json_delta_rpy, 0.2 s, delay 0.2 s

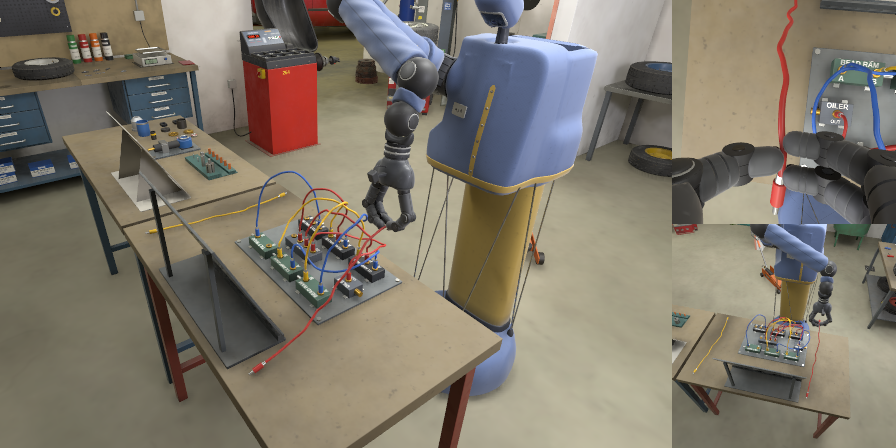R 760 248 249, 14 7 -99, 4 -100 -6, 0, tips 0 -12 159, 15 8 161, -15 10 160. Base. Camera 1446 938 830, -52 -68 -51, -80 60 1

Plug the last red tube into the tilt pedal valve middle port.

{"arm": {"position": {"x": 26.2, "y": 2.6, "z": 56.3}, "rotation": {"roll": 1.4, "pitch": -2.6, "yaw": 0.1}, "thumb": {"thumb_x": 0.0, "thumb_y": 1.1, "thumb_z": -0.4}}}
